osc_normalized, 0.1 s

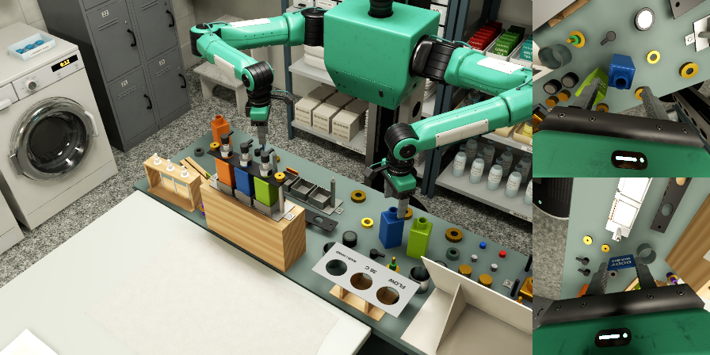R 549 -103 187, 0 1 -100, 85 53 1, 45. L 551 357 152, 0 0 -100, -59 -81 0, 72. Base. Camera 1535 810 1162, -56 -52 -65, -64 77 -7

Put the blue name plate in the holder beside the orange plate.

[-0.034, 0.098, -0.004, -0.008, -0.001, 0.236, 0.27, 0.000, 0.000, 0.000, 0.000, 0.000, 0.000, -0.31, 0.000, 0.000, 0.000]
